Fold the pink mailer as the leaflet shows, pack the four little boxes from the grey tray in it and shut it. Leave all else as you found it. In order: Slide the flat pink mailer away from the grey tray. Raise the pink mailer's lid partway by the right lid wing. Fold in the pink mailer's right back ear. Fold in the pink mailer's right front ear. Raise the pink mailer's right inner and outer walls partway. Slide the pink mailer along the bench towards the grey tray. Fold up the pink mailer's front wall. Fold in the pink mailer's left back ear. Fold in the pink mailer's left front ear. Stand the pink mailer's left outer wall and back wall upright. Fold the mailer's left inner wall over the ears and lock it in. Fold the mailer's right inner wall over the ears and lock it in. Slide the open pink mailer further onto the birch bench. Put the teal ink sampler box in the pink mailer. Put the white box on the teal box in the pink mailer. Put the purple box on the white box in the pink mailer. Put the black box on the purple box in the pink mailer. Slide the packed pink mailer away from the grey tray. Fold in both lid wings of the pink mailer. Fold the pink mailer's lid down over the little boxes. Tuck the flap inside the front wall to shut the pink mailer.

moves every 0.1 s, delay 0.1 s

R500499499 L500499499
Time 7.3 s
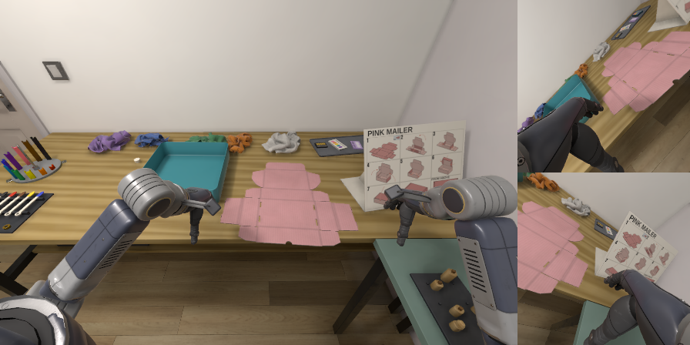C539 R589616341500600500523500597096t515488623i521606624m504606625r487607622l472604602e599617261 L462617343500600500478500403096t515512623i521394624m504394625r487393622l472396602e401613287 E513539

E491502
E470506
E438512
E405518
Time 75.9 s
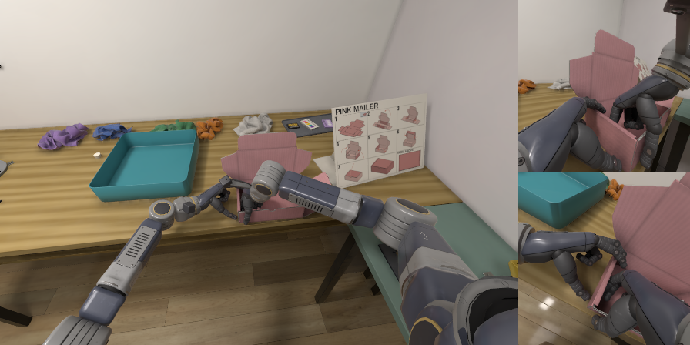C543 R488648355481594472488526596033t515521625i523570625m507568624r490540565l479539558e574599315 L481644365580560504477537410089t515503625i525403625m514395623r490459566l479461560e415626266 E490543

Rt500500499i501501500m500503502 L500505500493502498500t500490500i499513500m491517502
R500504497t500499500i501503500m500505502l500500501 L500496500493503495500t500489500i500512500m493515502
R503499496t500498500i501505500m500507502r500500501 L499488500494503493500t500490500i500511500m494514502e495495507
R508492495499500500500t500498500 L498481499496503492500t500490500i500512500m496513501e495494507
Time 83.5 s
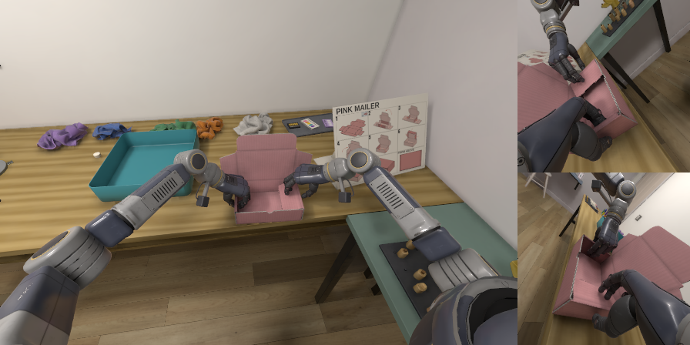C544 R531638370487598517404483524036t515523624i525575626m506572625r490540566l478539560e597608289 L481646364498599511401499487003t514467623i522449624m507448624r490456556l478458551e414597294 E490543

R498509500498488487500
R499509500497486489500
R500510500496485491500
R500508500496488494500m501498500
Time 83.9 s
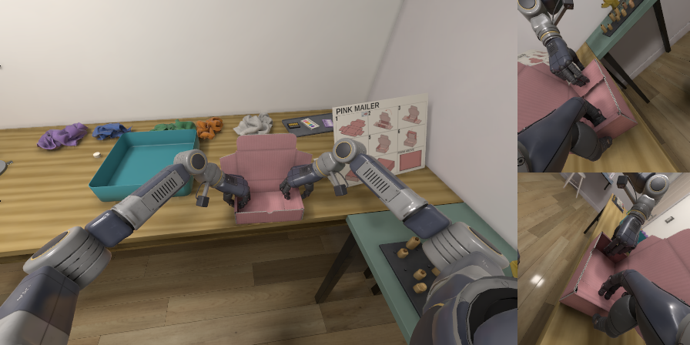C544 R531641369501599513400501505034t515523624i523571625m506572625r490540566l478539560e596600299 L481646364498599511401499487003t514467623i522449624m507448624r490456556l478458551e414597294 E490543

R500505500498494497500
R501502500
Ri501501501
hold
R502502497499500497500t500504500i501502500
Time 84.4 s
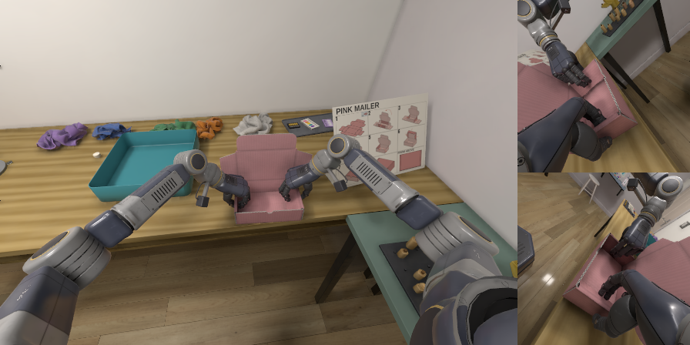C544 R530643369504599511400504496033t515523624i523570625m507571625r490540566l478539560e593598303 L481646364498599511401499487003t514467623i522449624m507448624r490456556l478458551e414597294 E490543

R502503492499498493500i500502500m499500500
R502504490500497491500
R502503492500498490500t500503500
R503502496500499491500t500503500
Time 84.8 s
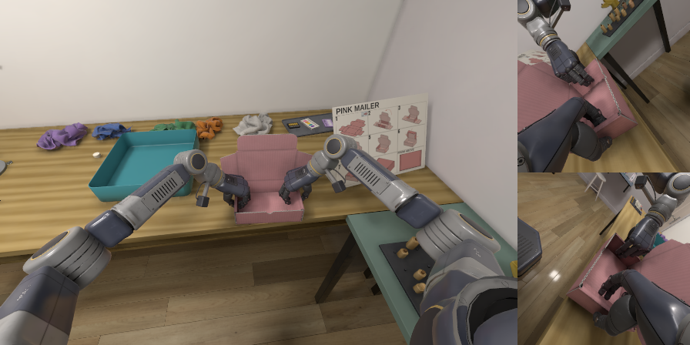C544 R531643367511599511401512493031t515526624i523572625m506571625r490540566l478539560e593597303 L481646364498599511401499487003t514467623i522449624m507448624r490456556l478458551e414597294 E490543

R502502498501499492500
R501501499501500494500t499503500e499491506
hold
R500500500500500499500t500503500
